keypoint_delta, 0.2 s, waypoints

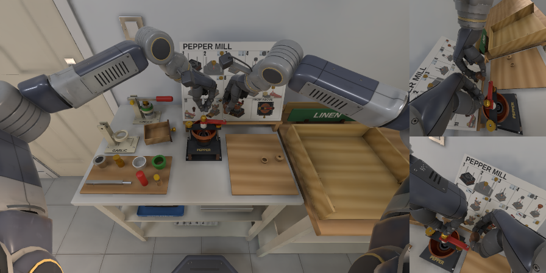R 76 358 453, -30 95 0, -1 0 100, 19, tips 15 28 125, 23 62 126, 6 62 125, -10 43 56, -22 42 51. L -3 357 437, 1 100 -1, -86 0 -50, 0, tips 15 -41 124, 23 -50 125, 6 -50 125, -10 -41 60, -21 -41 55. Base. Head 0 49. Camera 579, 0 75 66, 100 0 0

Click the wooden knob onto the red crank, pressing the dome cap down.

R500500500500500515501500485t502516496i498489497m500494498r500500500l501499501 L500501500501500501501500500t500496499i499502499m500501499r500500500l500500500 E501500
